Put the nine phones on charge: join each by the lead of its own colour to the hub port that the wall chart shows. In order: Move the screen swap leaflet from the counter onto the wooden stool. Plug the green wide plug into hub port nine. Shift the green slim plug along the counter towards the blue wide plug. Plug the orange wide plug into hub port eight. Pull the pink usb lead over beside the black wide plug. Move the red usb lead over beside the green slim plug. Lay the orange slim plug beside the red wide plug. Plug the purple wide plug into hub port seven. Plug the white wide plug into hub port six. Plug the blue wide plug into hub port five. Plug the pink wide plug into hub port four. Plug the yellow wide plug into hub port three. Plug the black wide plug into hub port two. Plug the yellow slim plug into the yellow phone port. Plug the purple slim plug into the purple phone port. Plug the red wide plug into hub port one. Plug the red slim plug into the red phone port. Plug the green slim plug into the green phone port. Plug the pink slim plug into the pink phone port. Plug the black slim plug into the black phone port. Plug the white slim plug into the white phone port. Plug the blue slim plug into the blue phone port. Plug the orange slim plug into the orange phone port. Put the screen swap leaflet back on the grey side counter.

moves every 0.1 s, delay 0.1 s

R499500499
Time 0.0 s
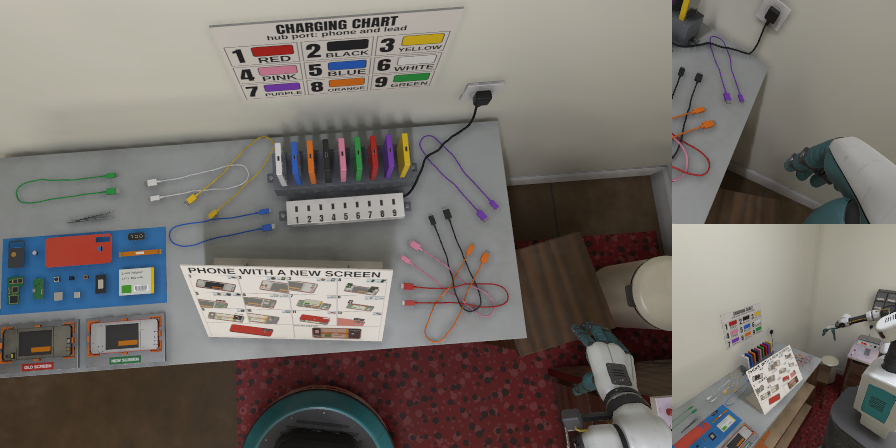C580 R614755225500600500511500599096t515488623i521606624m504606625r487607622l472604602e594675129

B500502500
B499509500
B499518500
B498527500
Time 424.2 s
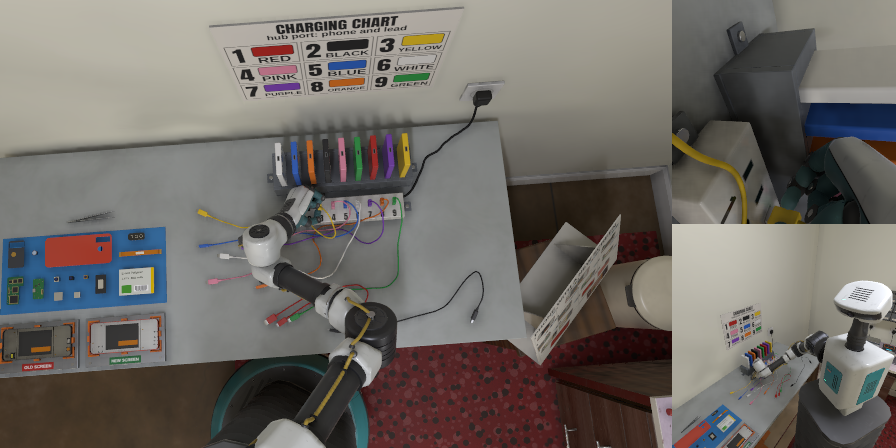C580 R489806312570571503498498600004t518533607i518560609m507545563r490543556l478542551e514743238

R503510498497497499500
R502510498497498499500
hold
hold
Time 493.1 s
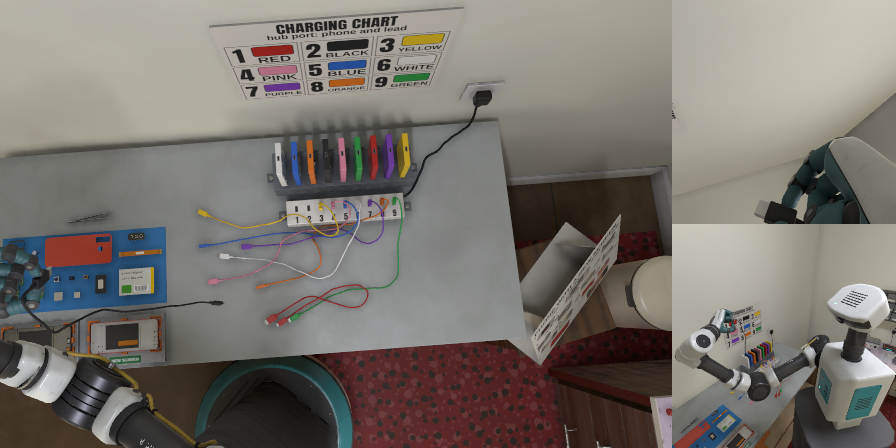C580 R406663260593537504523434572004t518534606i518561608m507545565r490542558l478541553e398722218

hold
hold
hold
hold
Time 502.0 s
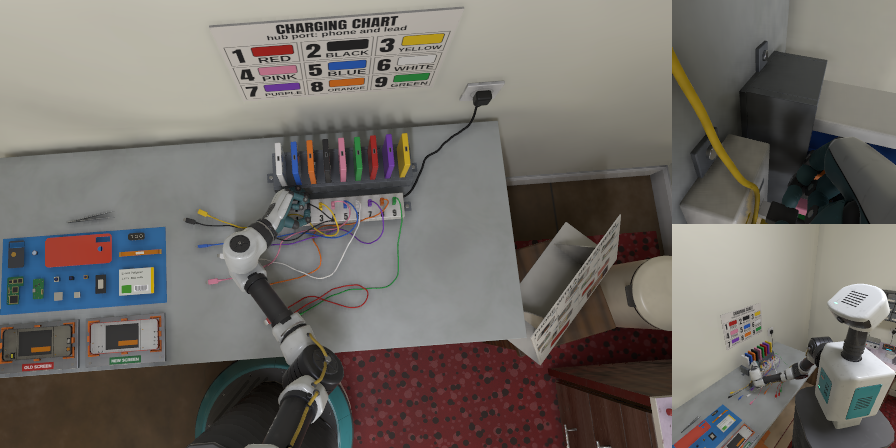C580 R484805312585552509492495600004t518534606i518561608m507545563r489543556l478541551e488763218

hold
hold
hold
R502504499501497500500t502515492i503486492
R501506498502495499500t503522487i505480487
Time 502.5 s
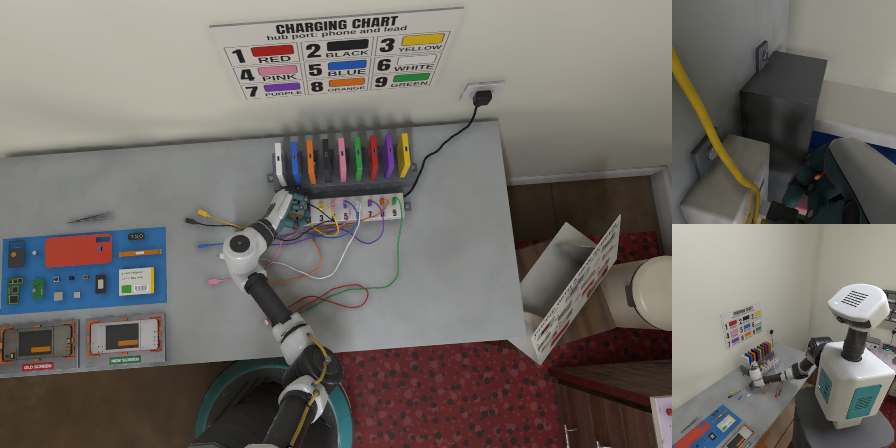C580 R484805312585552509492495600004t518534606i518561608m507545563r489543556l478541551e488763218

Rt503523486i505479486
R501506499500503500500i505478485
R501506500500508501500i505478485
R501507500500510501500
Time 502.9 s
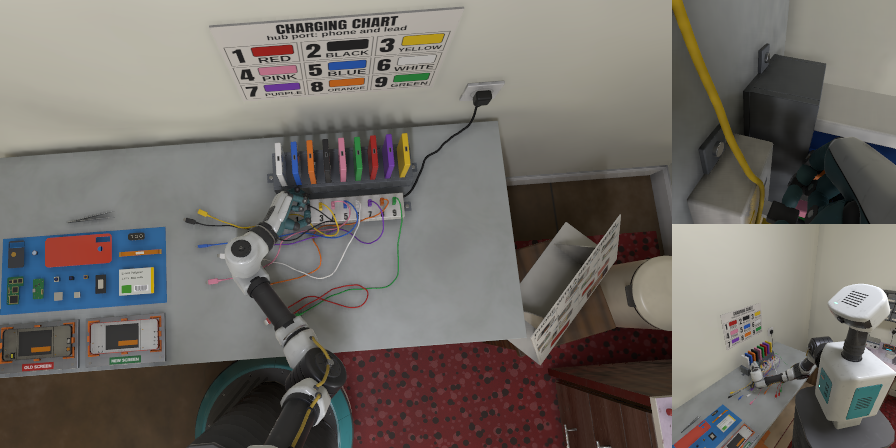C580 R483805312585551512490493599003t518534606i518561608m507545563r489543556l478541551e488764217

R501507500500505500500
R502507499500499500500
R502508499500496500500
R503509499500496500500
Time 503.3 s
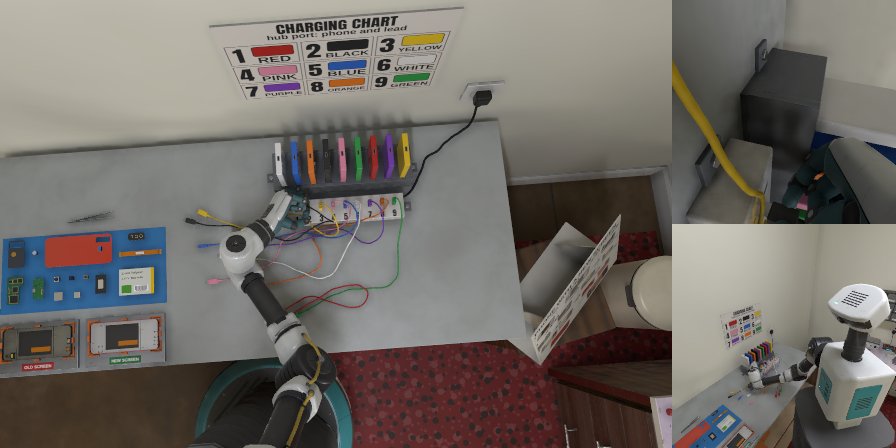C580 R483805312586551508496492600003t518534606i518561608m507545563r489543556l478541551e485764218

hold
hold
hold
R502508500497504505500
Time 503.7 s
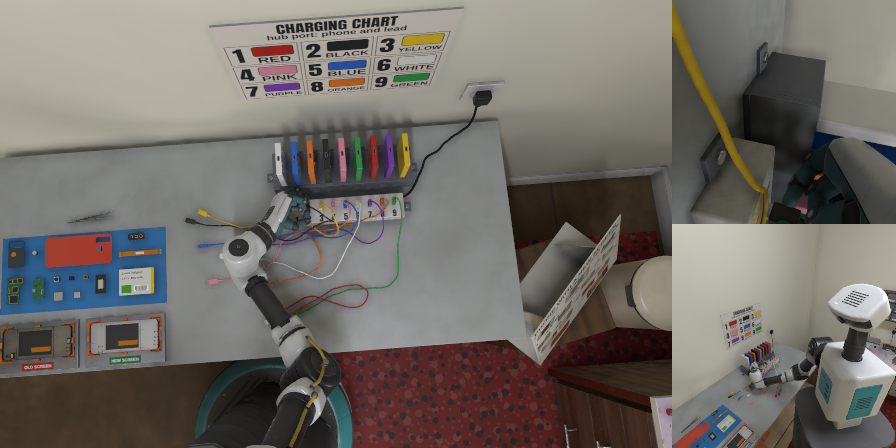C580 R483806312585551511492490599003t517535606i518561608m507545563r489543556l478541551e486764217

R503508500495507510500
R504508500496503508500
R504509500497497503500
R504509499498491500500
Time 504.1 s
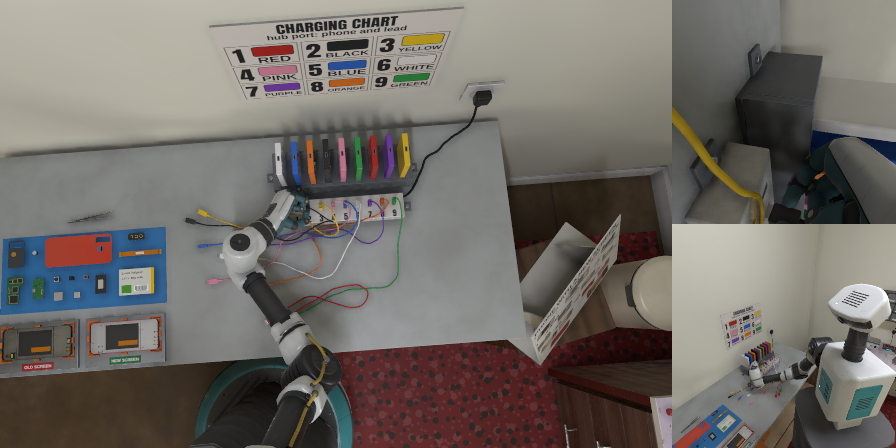C580 R483806312581559507497492600003t517535606i518561608m507545563r489543556l478541551e488763218

R503509498498488500500
R503509498498494500500
R502508499499502500500
R501508499499506500500
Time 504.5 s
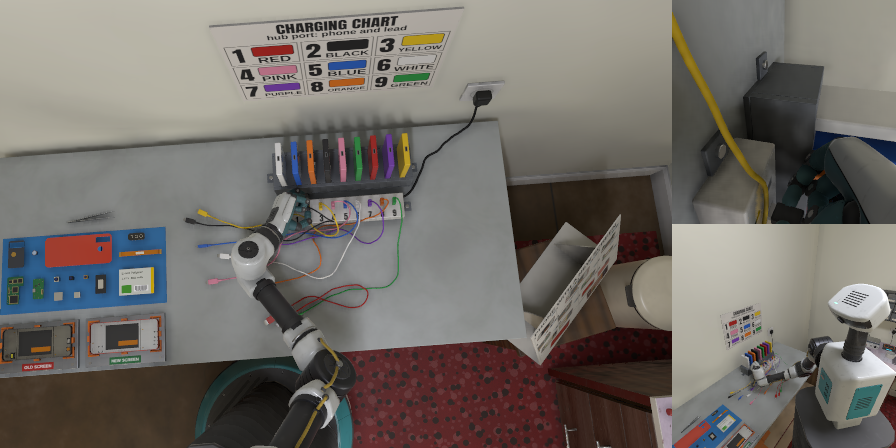C580 R483807312579559516485493599003t517535606i518561608m507545563r489543556l478541551e494762216

R502508499499506500500
hold
R502508499498503500500
Rt503523484i505477484
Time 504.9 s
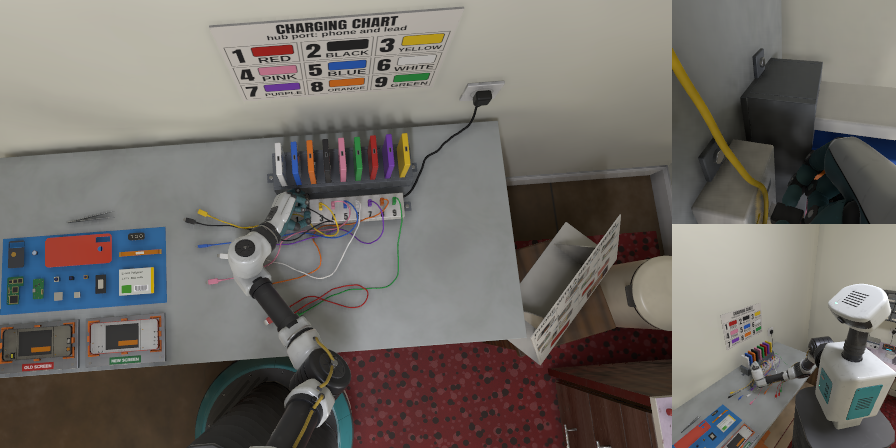C580 R483807311580559513490491599003t517535607i518561608m507545563r489543556l478541551e491763217

hold
hold
R502504500
R502501500i505477485
R502501500t503517489i504483489m500500502r500499502l501500501
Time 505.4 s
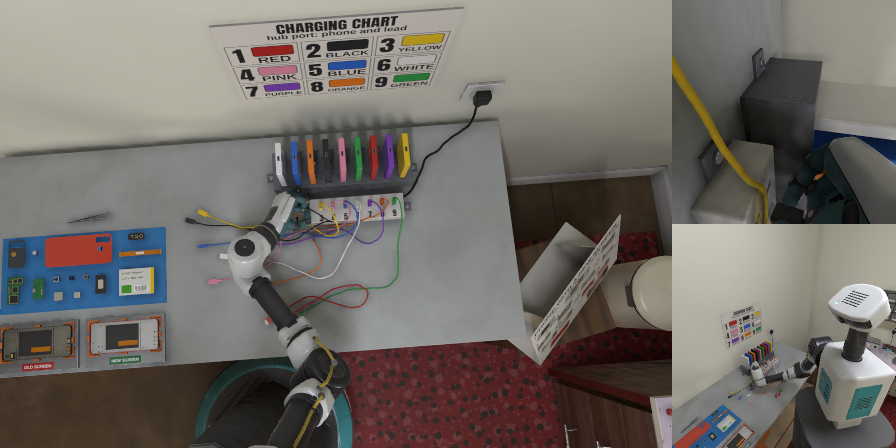C580 R483807311580559512491491599003t517535607i518561609m507545563r489543556l478541551e491763217

R502501500t501504497i501494495m500499507r500499503l501498506
Rt500496500i500502499m500498508r500498508l501498505
Rt500494500i500504499m500500506l501498507
Rt499494501m499500505r500499505
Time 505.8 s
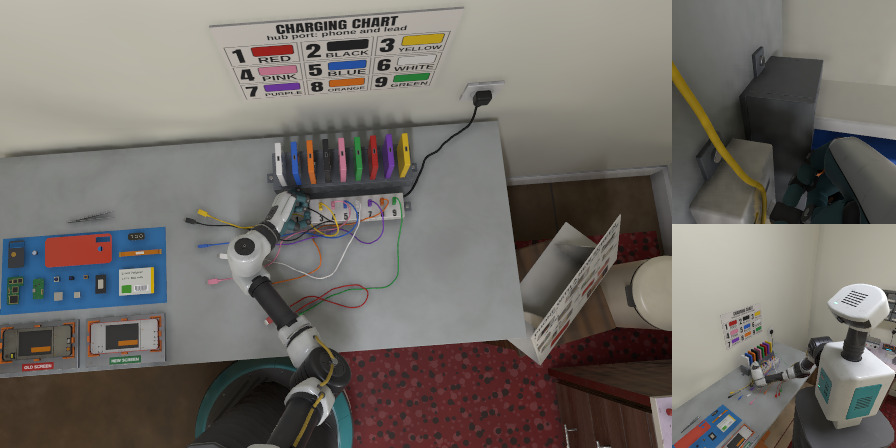C580 R483806311580559511492492599004t518533607i518562607m507543570r490541562l478539556e491763217

Rt500496499i500503500r500499504l500500502
Rt500499499l500500501
R501501501
R502495503500500498500t500501500
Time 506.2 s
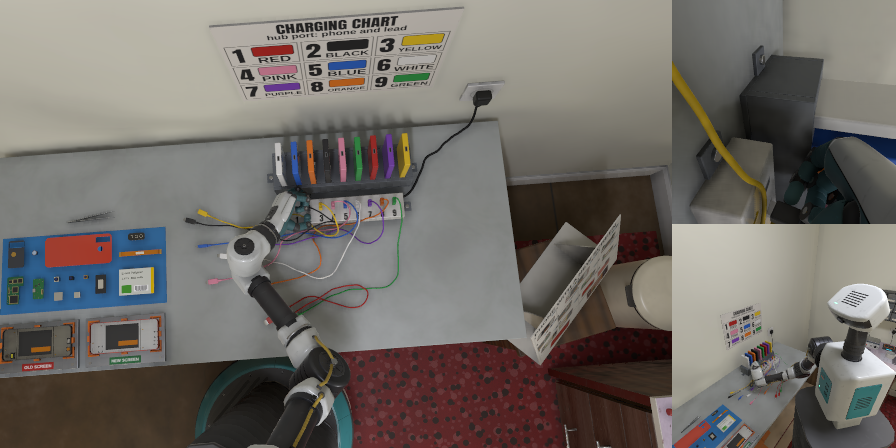C580 R483806311580559510492493599010t518529606i518565607m506543574r490540566l478539559e491763217

R502490505500501497500
R502488505501501496500
R502490503502500495500i500499500
R502493502
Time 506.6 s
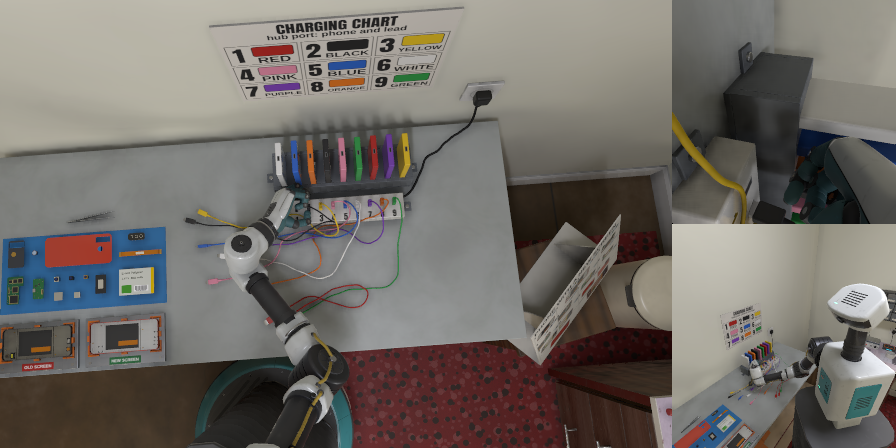C580 R484802312583555510493492599010t518529606i518565607m506543574r490540567l478539560e490762218

Ri499500501
R501501501500501500500i499501501
Rt500505500i500496500
Ri501495500
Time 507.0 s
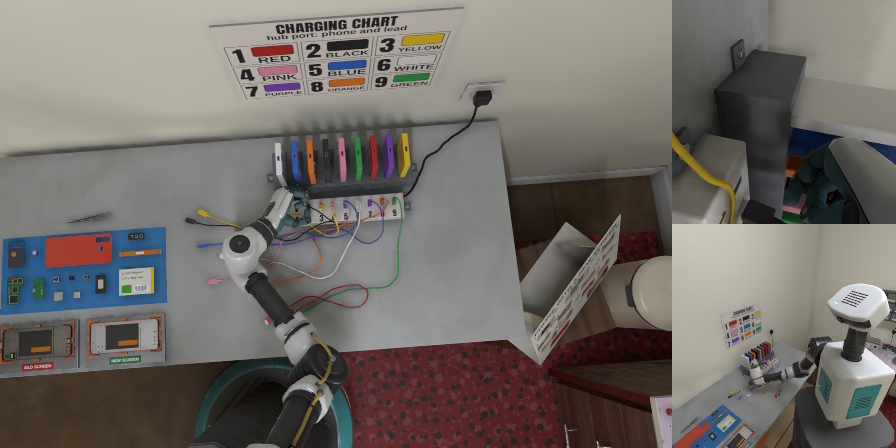C580 R484801313584553511493491599009t518530606i518564608m506543574r490540567l478539560e490762218

Ri501495500
Rt500502500i501495500
Rt500502500i500495500
Rt500502500i500495500
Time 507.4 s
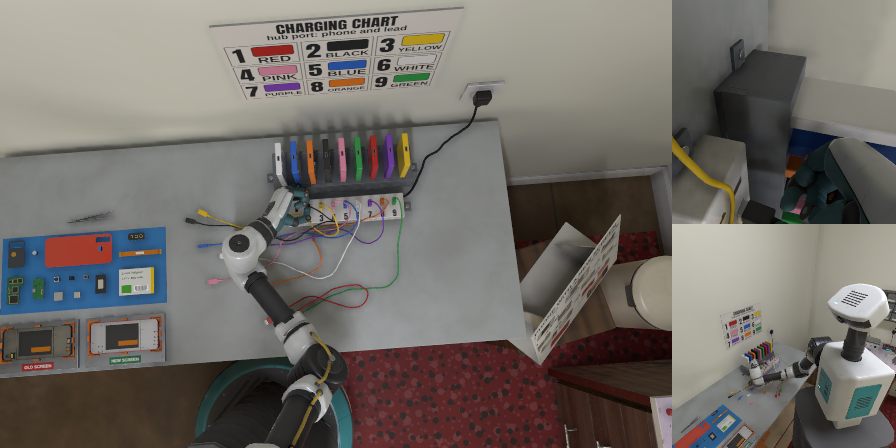C580 R484801313584553510493491599001t518534606i519558608m506543574r490540567l478539560e490762219

Rt500503500i500495500
Rt500503500i501495499
Rt500503500i501494499
Rt500503500i501495499
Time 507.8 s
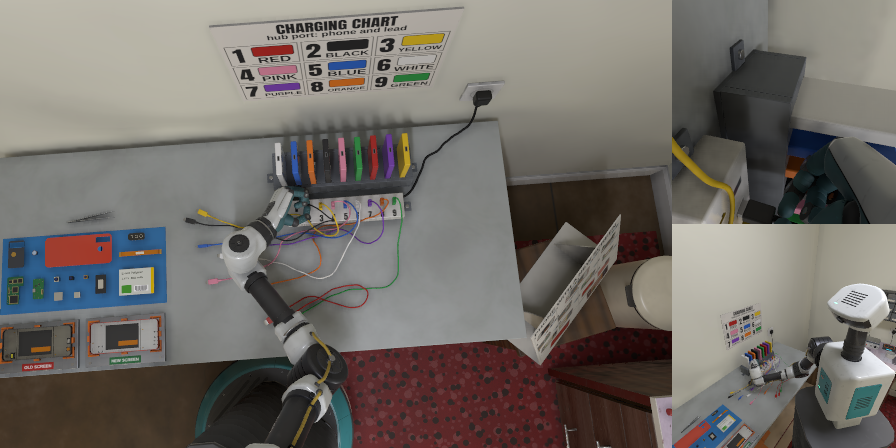C580 R484801313584553510493491599000t518537607i519552608m506543573r490540567l478539560e490762219

Rt500504500i500496499
Rt500505499
Rt501505497i501495496r500500499
Rt502514491i503487490m500500498r500500497l501501498
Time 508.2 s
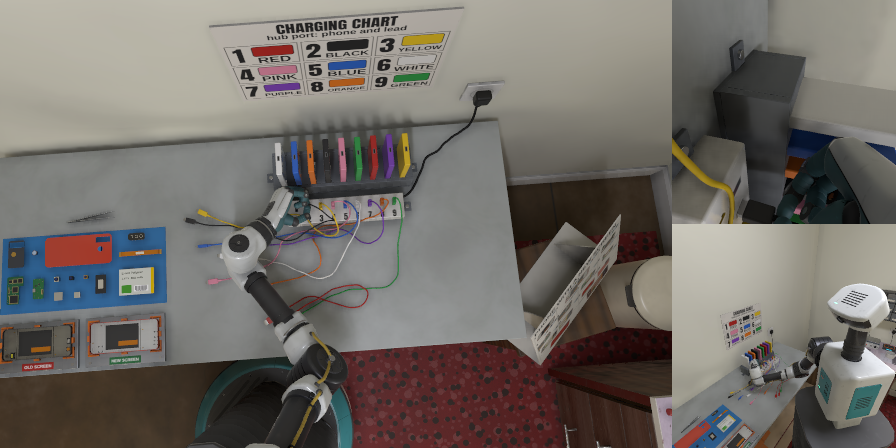C580 R483801313584553510493491599000t517538608i519551609m506543574r490540567l478539560e490762219

Rt503521485i505480483m500500497
R502503500t503524482i505478481r500500497l501500497
Rt503523483m500500497r500500497l501500497
R502504500m500500497r500500497
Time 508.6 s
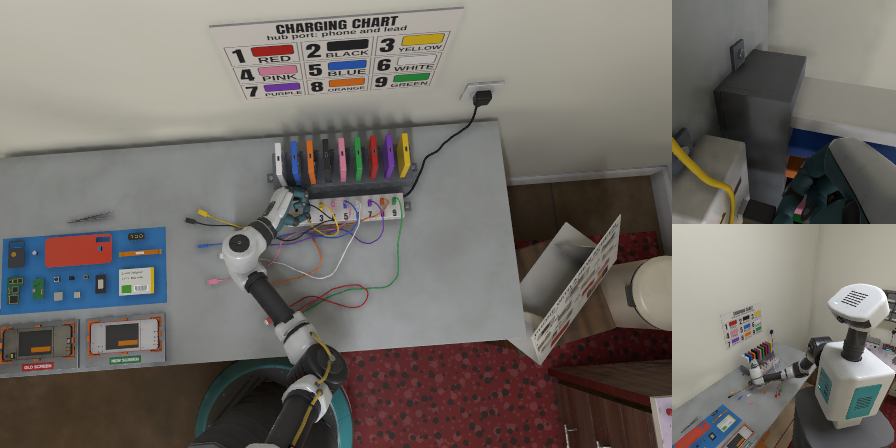C580 R484801313584553510493491599000t518540606i520549607m506543571r490540563l479539557e490762219

R502506500499500500500m500500497r500500497l500500498
R502508499m500500497r500500497l500500498
R503510499m500500497l500500498
R503513499m500500497r500501497l500501498
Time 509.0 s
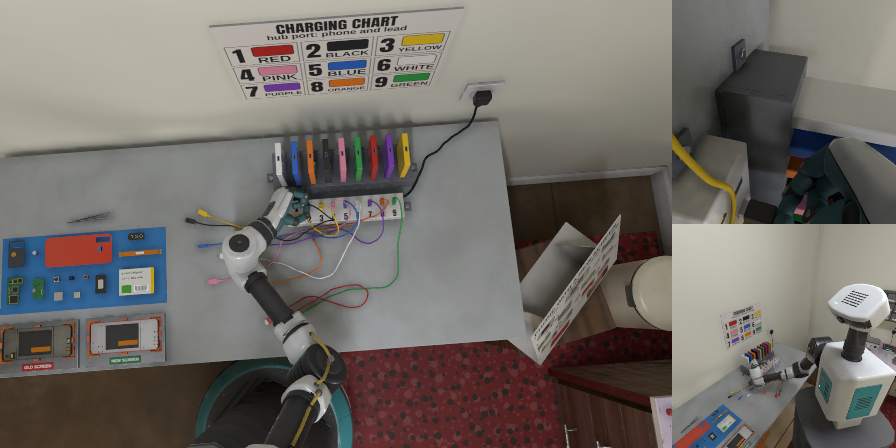C580 R484801313584553510493491599000t518540606i520549607m506543567r490540560l479539554e489762219

R504515498m500500497l500501498
R504514498m500501498
R504514497498500501500r500501499l500501499
Rm500501499
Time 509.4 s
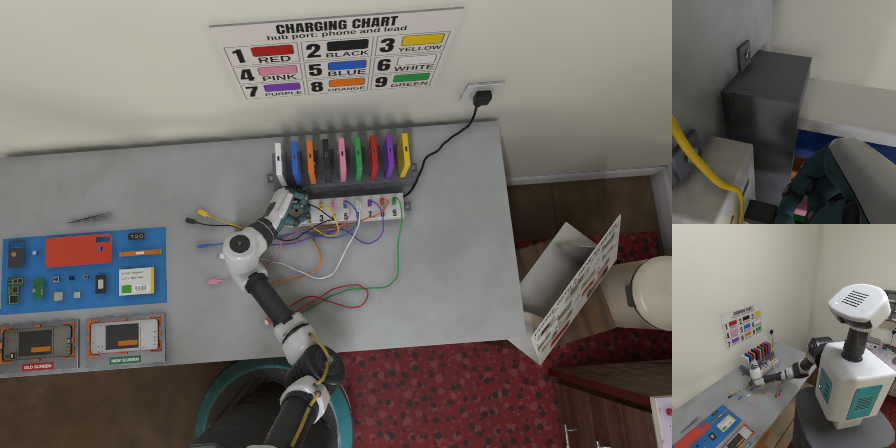C580 R484802313584553511493491599000t518540606i520550607m506544564r490541557l478540552e489763218

Rr500501499l500501499
Rr500501499
Ri505480483
R504513498r499502499
R503507499
R502500500t503522485i505480484
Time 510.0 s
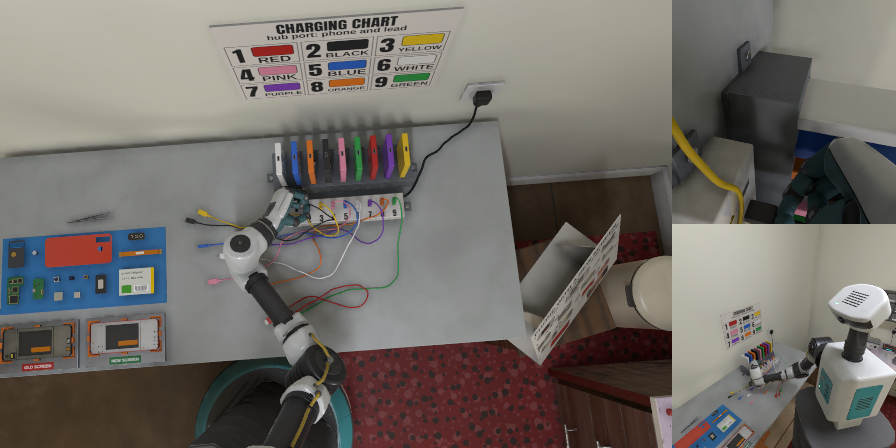C580 R484802313584554511493492599000t518540606i520550607m506545563r490542556l478542551e489763219

R502499500t502516489i503487489m500500502r500499502l501499501
Rt500503497i500501497m500499504r501497504l501498506
R501500499t500493500i499511500m500499509r501497510l500499506
Rt500491501i498512501m500499506l500499507
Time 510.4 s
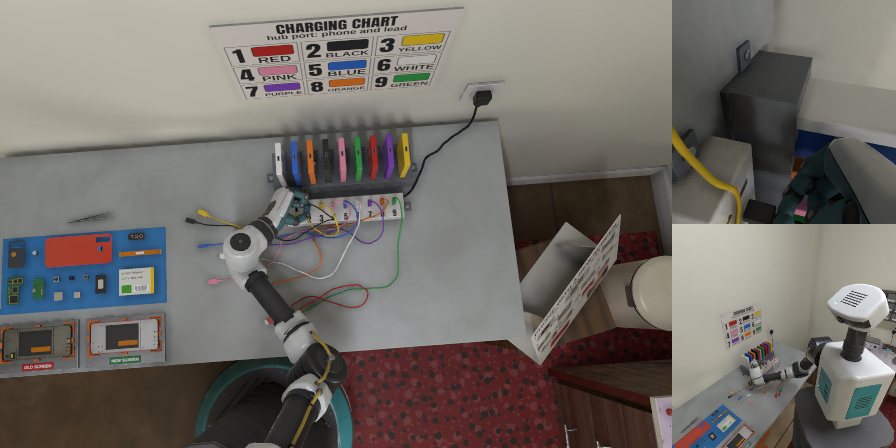C580 R484802313584554510493493600000t518540606i519551607m506544565r490542558l478540552e490762219

Rt500491502i498512502
Rt500496501i499505501m500500502
Ri500501500m500500502
R500500501t500501500m500500502
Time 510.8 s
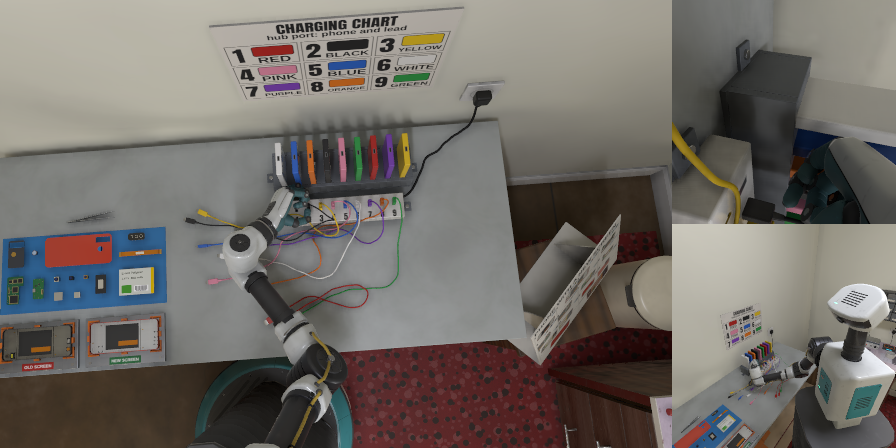C580 R484802313584554510493493600007t517531607i518563608m506543571r491540566l478539559e490762219

R496497500i500499500m500500502
R491492499
R488486497
R486482494t500498500i500502500m500501501
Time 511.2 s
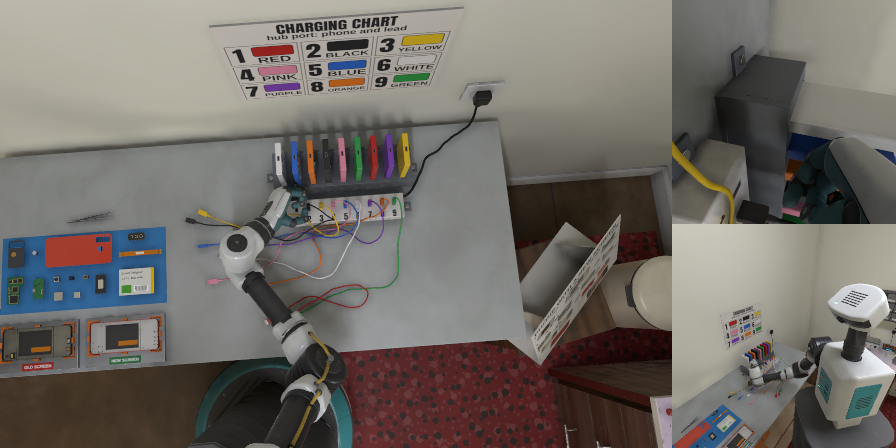C580 R481800313584554510493493599006t517532607i518562608m506543573r490540566l478539559e489763219

R483478491501501503500
R479478489502501507500
R473484489504502517500
R467493490505504526500
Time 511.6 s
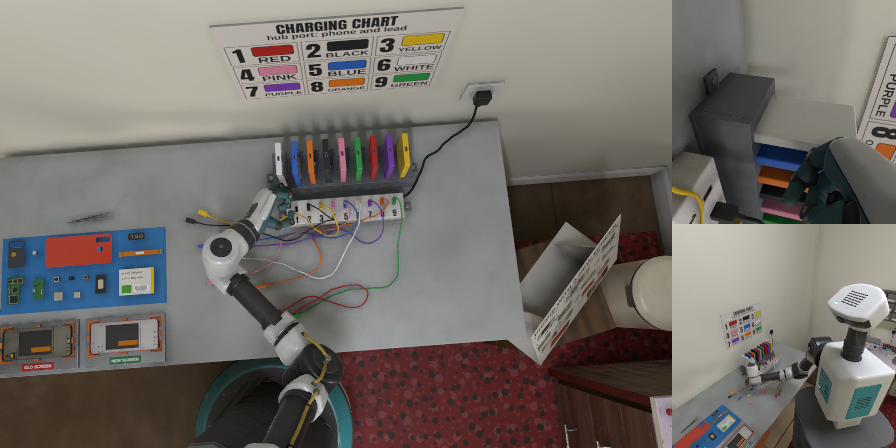C580 R473791309581558510494491599008t517530607i518564608m506544574r490540566l478539559e488763218

R464501493506506532500
R461505495506506536500
R460508498505507537500
R461510499504507537500
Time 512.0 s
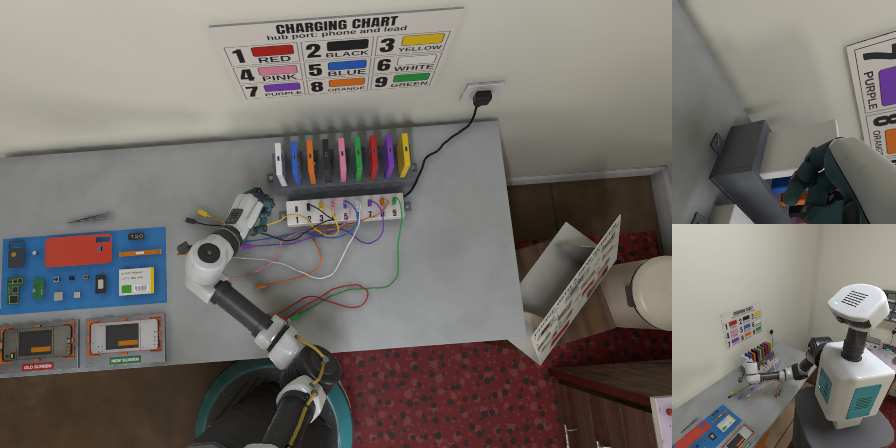C580 R457790306550585512507482598009t517530607i518564608m506544574r490540566l478539559e486764218

R462511500504507536500
R463511499504507536500
R464513499503507537500
R466516500502507536500
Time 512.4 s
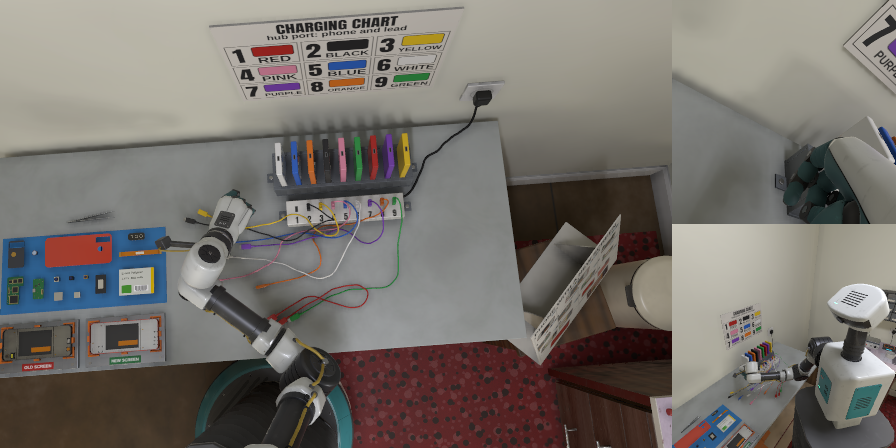C580 R437795306502599516526484595009t517530607i518564608m506544574r490540566l478539559e486765216

R472520502501506530500
R479524503501505523500
R485525504500503513500
R490522504500501505500
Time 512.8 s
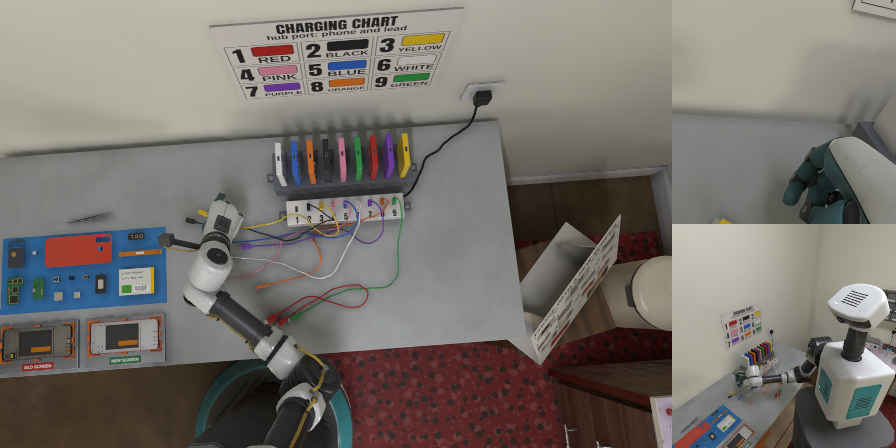C580 R423802307462590520539496592009t517530607i518564608m506544574r490540566l478539559e486766213

R495512503
R500506501
hold
hold
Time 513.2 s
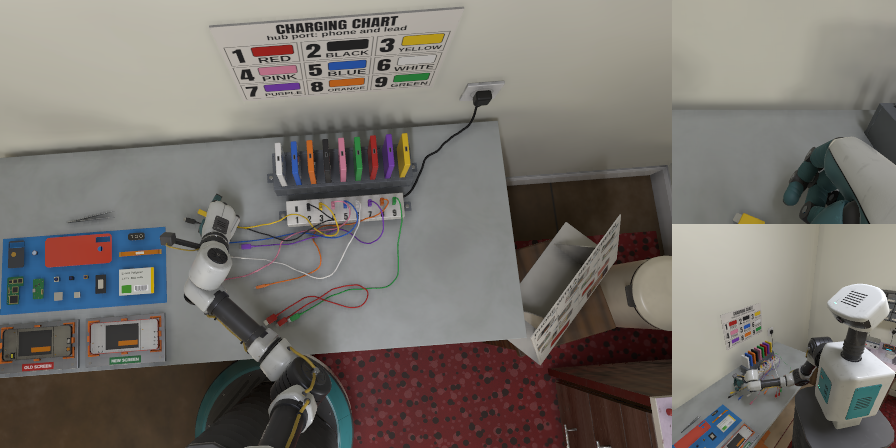C580 R420808308458588521540498592009t517530607i518564608m506544574r490540566l478539559e481768212

hold
hold
R498510503501500501500
R495518506501500502500
R493522507501500502500
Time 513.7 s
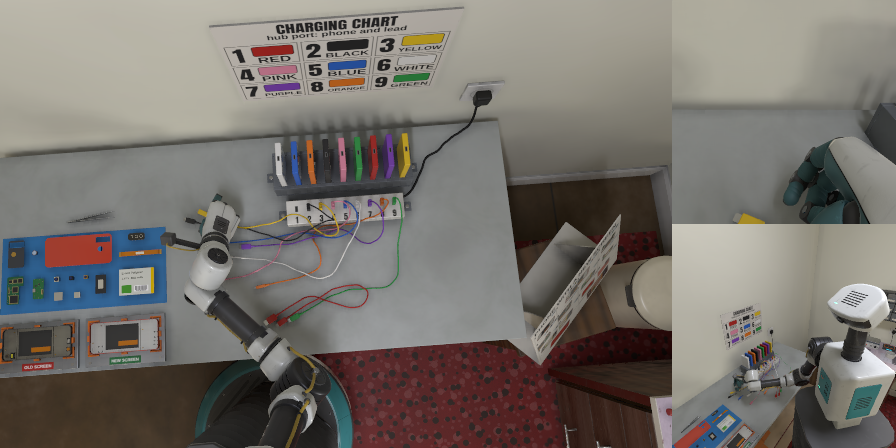C580 R419809309458588521540497592009t517530607i518564608m506544574r490540566l478539559e480768211

R493519506
R494516504501500501500
R496513503
R497509503
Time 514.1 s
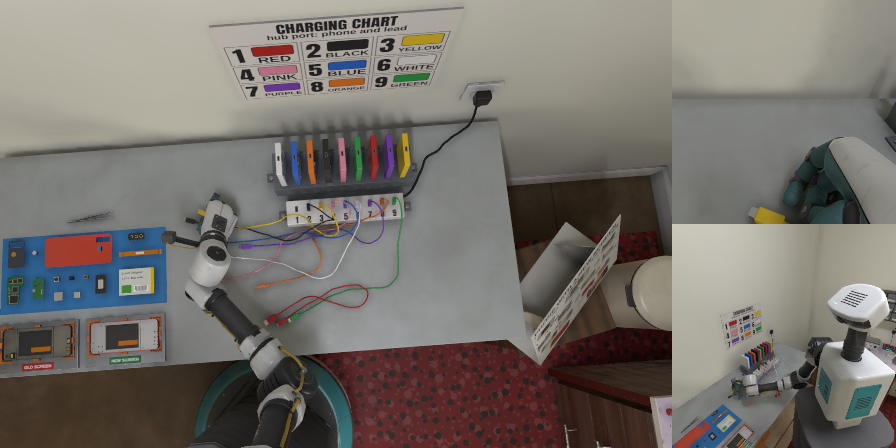C580 R416817311456587522540497592009t517530607i518564608m506544574r490540566l478539559e474769212

R498507502
hold
Rt500499501
Rt500504501i500495500
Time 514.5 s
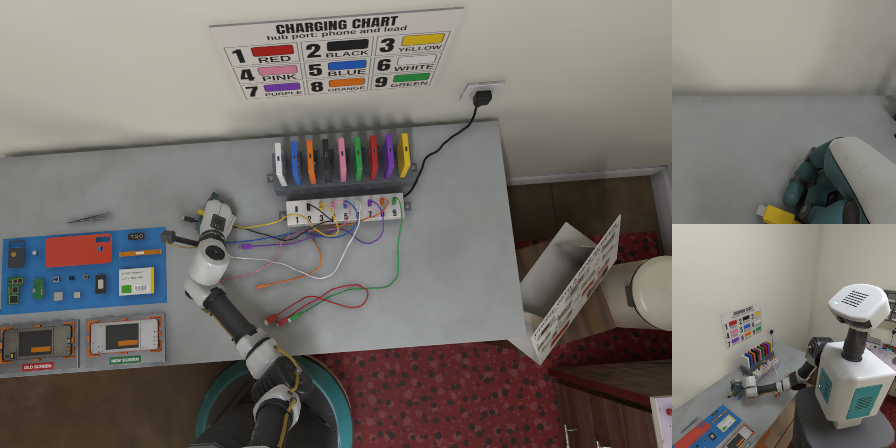C580 R414819312456587522540497592008t518531605i518564608m506544574r490540566l478539559e472769212

hold
Ri501495500
R502505500i501495500
Ri500495500
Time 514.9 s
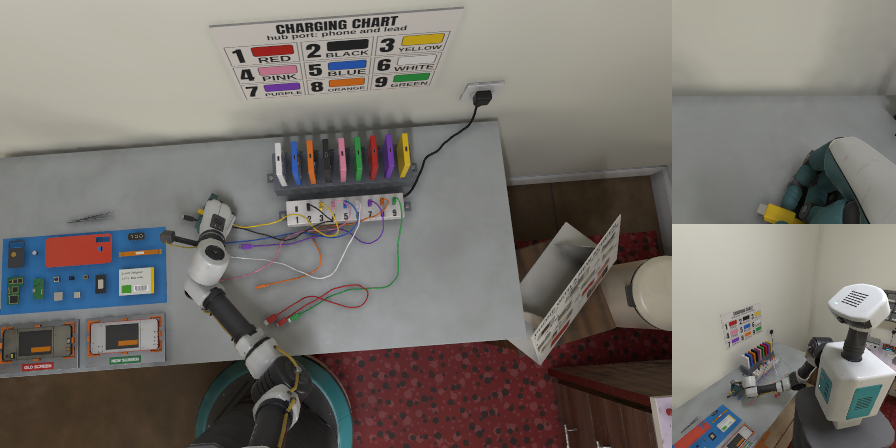C580 R414819312455587522540497592003t518534606i518560608m506544574r490540566l478539559e472769212

Rt499500500i500497499
Rt500506497i501493496m500500497r500501498l501500498
Rt501511495i503488493r500500497
Rt501512494m500500497l501500497
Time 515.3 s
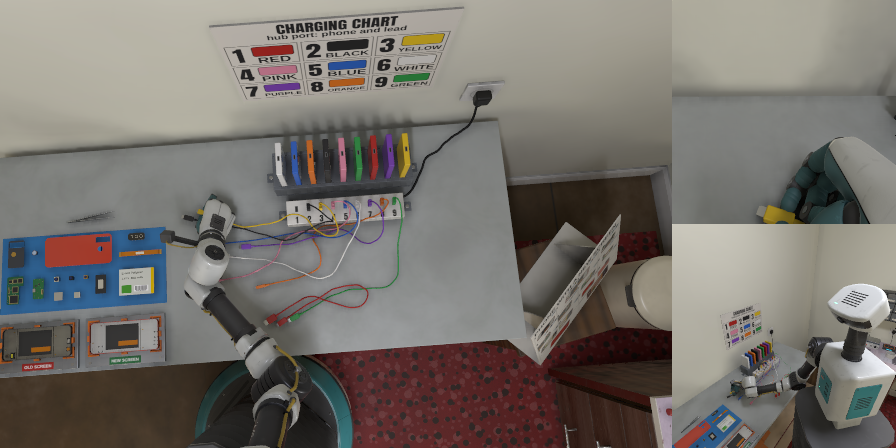C580 R414819312456587522540497592002t518534605i519558608m506544573r491540565l479539558e472769212

Rm500500497r500500497
Rt500512494m500500497r500500497l501500498
Rm500500497l500500498
Ri493490494m500500497r499500497l500500498
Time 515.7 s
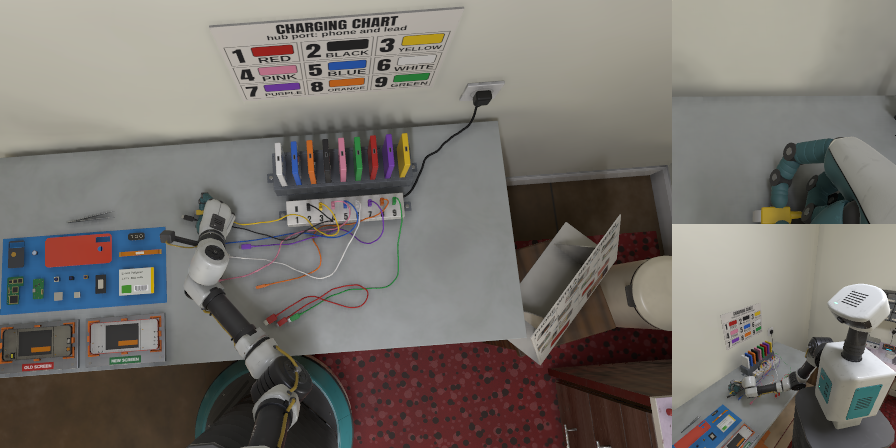C580 R414819312455587522540497592001t518534606i527556608m506544569r491540561l479539556e472769212

hold
Rt502512494i496488492m500500497r500501497l500501498
hold
Ri503486492m500500497r500501498l500501498
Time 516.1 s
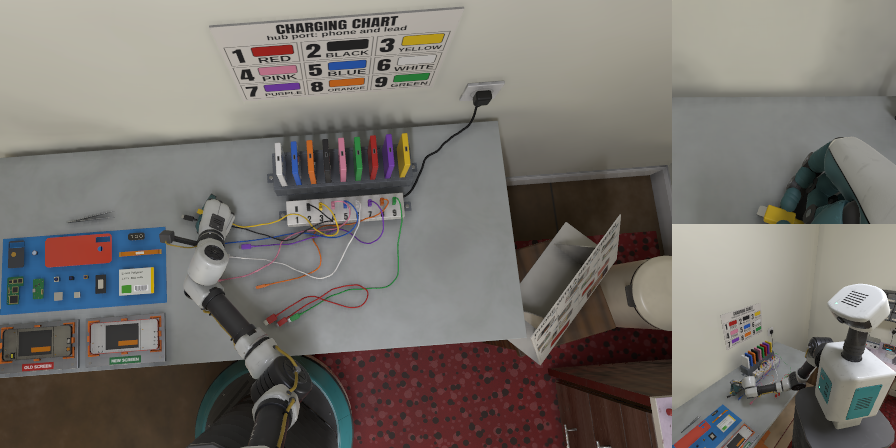C580 R414819312455587523540497592001t517535606i518558609m506544565r490541558l479540553e471769212

R503502499499501499500
R503495500498501497500
R504483501498499495500t501513494m500501499r500501499l500501499
R507471504498497493500t501510496i502489494
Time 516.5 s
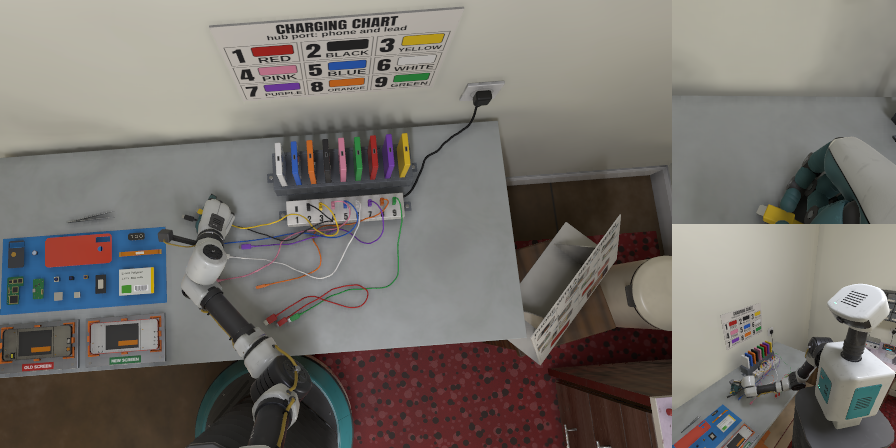C580 R414817312458588521540497591001t518534606i518557609m506544563r490541557l478541552e471769212

R510464506496496491500t500506497i501493496
R514458509495495489500r499501499
R519462510495493487500t501508496i502492495
R527474510495491485500t501507497
